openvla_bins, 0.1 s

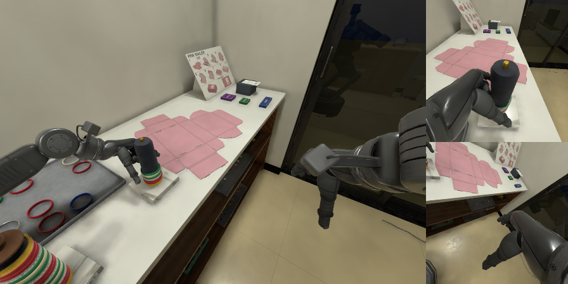R 193 103 347, 0 80 60, 0 -60 80, 96, tips 15 -12 123, 21 106 124, 4 106 125, -13 107 122, -28 104 102. L -203 74 538, 60 71 35, -23 58 -78, 71, tips 15 12 123, 15 -106 124, 6 -43 74, -10 -40 66, -22 -40 59. Base. Camera 1267, 0 -80 -60

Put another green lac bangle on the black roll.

128 128 128 128 128 128 255 128 128 128 128 128 128 128 128 128 128 128 128 128 128 128 127 127 127 128 128 128 146 128 126 128 128 133 127 128 128 128 128 128 128 128 128 128 128 128 128
